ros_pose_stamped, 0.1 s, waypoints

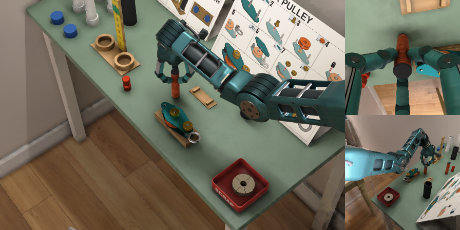R 669 2 96, 0 0 -100, -70 71 0, 18, tips 0 -17 152, 15 9 152, -15 9 152. Base. Camera -105 724 1316, 45 -41 -80, -70 -71 -3
pose: {position: {x: 0.6692, y: 0.0017, z: 0.0958}, orientation: {x: -0.379, y: 0.925, z: 0.000, w: 0.001}}
gripper: {position: 0.0180}
thumb: {thumb_x: 0.0000, thumb_y: -0.0171, thumb_z: 0.1518}
index: {index_x: 0.0150, index_y: 0.0087, index_z: 0.1520}
middle: {middle_x: -0.0151, middle_y: 0.0087, middle_z: 0.1516}
base: {forward: 0.0000, left: 0.0000, turn_left: 0.000}

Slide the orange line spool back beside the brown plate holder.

pose: {position: {x: 0.6542, y: 0.0006, z: 0.0959}, orientation: {x: -0.374, y: 0.927, z: -0.001, w: -0.001}}
gripper: {position: 0.0042}
thumb: {thumb_x: 0.0000, thumb_y: -0.0054, thumb_z: 0.1465}
index: {index_x: -0.0008, index_y: -0.0006, index_z: 0.1437}
middle: {middle_x: -0.0002, middle_y: -0.0007, middle_z: 0.1435}
base: {forward: 0.0000, left: -0.0001, turn_left: 0.001}
